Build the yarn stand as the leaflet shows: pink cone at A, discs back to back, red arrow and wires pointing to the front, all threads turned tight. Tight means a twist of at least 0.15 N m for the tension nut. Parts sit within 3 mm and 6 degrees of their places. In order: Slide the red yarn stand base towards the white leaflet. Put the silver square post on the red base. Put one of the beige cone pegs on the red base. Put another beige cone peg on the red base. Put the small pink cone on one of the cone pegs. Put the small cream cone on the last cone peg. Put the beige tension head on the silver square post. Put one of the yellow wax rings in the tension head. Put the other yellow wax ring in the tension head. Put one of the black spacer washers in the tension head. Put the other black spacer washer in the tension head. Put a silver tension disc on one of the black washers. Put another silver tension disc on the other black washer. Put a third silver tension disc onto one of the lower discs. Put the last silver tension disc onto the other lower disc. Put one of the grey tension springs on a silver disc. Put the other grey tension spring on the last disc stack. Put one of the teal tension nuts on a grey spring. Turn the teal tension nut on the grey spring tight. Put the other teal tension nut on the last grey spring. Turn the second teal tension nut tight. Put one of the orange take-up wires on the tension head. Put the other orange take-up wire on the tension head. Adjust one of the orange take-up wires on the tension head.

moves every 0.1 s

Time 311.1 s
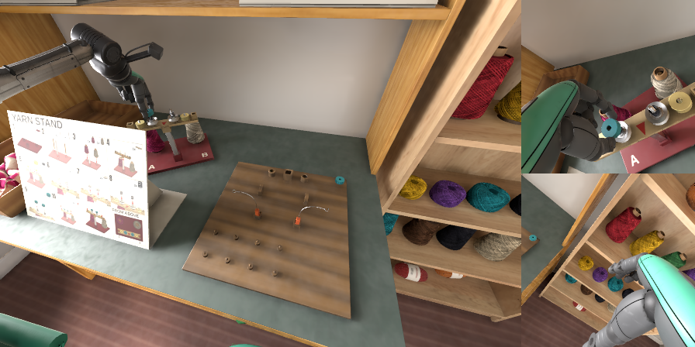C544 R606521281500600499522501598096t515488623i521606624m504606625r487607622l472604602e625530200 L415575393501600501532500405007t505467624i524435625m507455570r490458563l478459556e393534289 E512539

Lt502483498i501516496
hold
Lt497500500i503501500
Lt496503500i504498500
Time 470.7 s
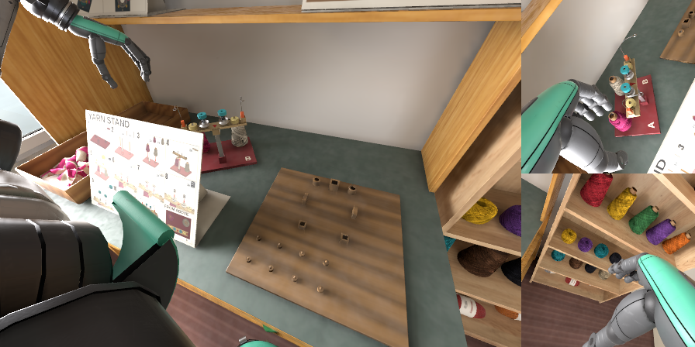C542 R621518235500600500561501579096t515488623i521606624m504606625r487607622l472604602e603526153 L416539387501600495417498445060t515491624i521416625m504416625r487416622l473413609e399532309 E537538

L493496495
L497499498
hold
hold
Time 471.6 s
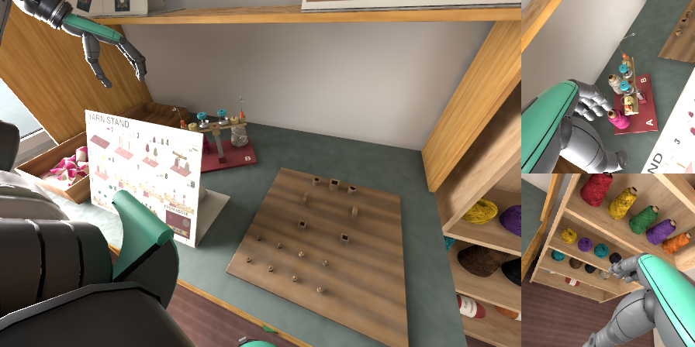C542 R621518235500600500561501579096t515488623i521606624m504606625r487607622l472604602e603526153 L414538386501600495417498445060t515491624i521416625m504416625r487416622l473413609e399533308 E537538

done
